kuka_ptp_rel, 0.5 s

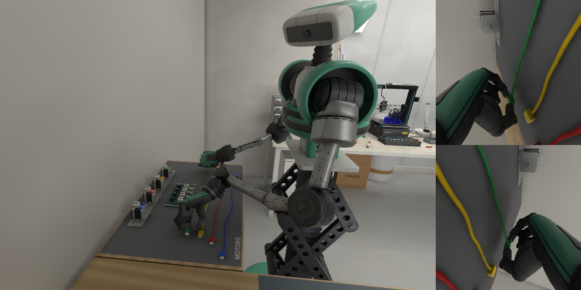R joints 9 29 -44 101 -34 -88 28, 420 -266 21, 0 -78 -63, 100 1 -1, 4, tips 18 33 106, 18 60 108, 6 44 66, -10 40 59, -21 40 53. L joints 9 28 -45 101 -34 -89 28, 422 256 23, 1 78 -63, -100 1 0, 4, tips 17 -33 107, 19 -59 108, 6 -44 67, -10 -40 59, -21 -40 54. Torso joints 380. Base. Camera 269 892 562, 9 -94 -34, -99 -10 2

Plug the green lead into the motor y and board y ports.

R: PTP_REL {A1 1.55, A2 1.67, A3 11.81, A4 8.30, A5 20.08, A6 3.24, A7 -3.29}
R: GRIP(0.0)
R: SET_thumb({thumb_x -0.2, thumb_y -1.4, thumb_z 1.0})
R: SET_index({index_x -0.5, index_y 1.4, index_z 0.6})
R: SET_middle({middle_x 0.0, middle_y 1.0, middle_z -2.3})
R: SET_ring({ring_x -0.8, ring_y 1.6, ring_z -1.8})
R: SET_little({little_x -0.6, little_y 1.7, little_z -1.6})
L: PTP_REL {A1 -0.17, A2 -1.07, A3 10.18, A4 11.02, A5 16.16, A6 0.28, A7 -2.79}
L: GRIP(0.0)
L: SET_thumb({thumb_x -1.4, thumb_y 3.9, thumb_z 1.4})
L: SET_index({index_x -0.7, index_y -2.2, index_z 1.3})
L: SET_middle({middle_x 0.0, middle_y -1.0, middle_z -2.3})
L: SET_ring({ring_x -0.3, ring_y -1.8, ring_z -2.2})
L: SET_little({little_x -0.2, little_y -0.6, little_z -1.1})
